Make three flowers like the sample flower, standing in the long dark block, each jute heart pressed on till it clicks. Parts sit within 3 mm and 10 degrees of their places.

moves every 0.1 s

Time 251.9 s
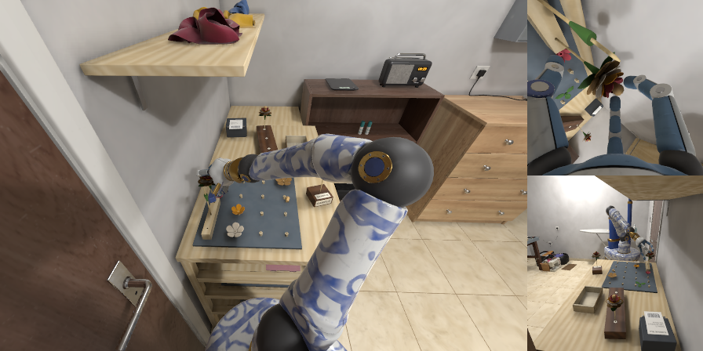C539 R452616398436553556460415535070t500417646i520511648m480511648e543545312

Ri497499500
Ri497499500m503499500
Ri497499500m503499500
Ri498498500m503499500
Ri498498500m502498500
Ri498498500m503498500
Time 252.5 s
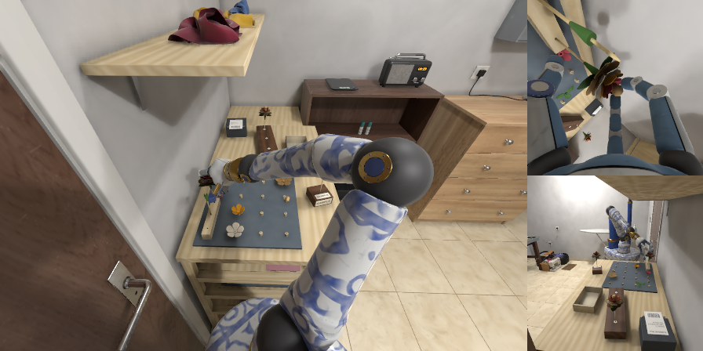C539 R452616398436553556460415535064t500417646i516509648m484510648e543545312

Ri497498500m503498500
Ri497498500m504498499
Ri497499500m504498499
Ri496499500m504497499
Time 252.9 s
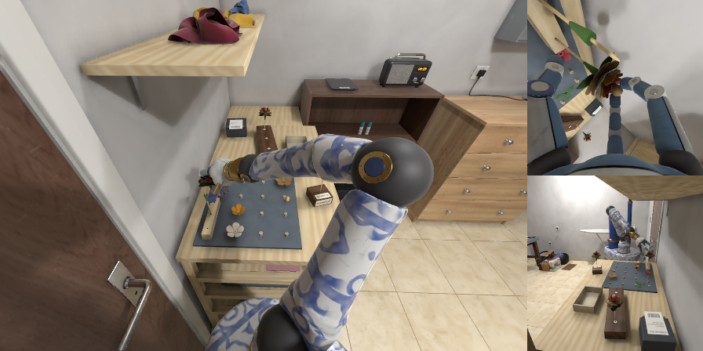C539 R452616398436553556460415535062t500417646i515508649m486508649e543545312

Ri495499499
hold
Rm504498498
Rm504499498
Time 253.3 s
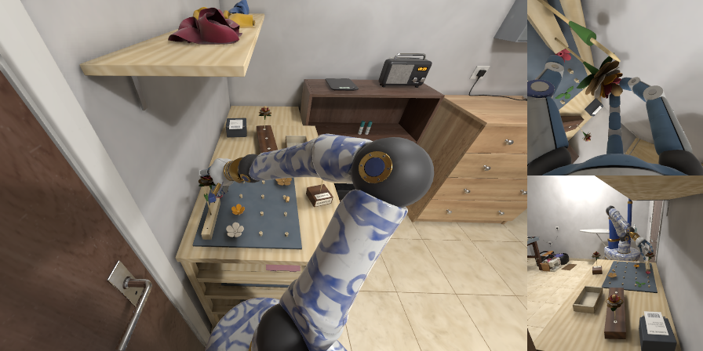C539 R452615398436553556460415535061t500417646i514508649m486508649e543545312

R500499500
R500498500
R500495501
R499493501
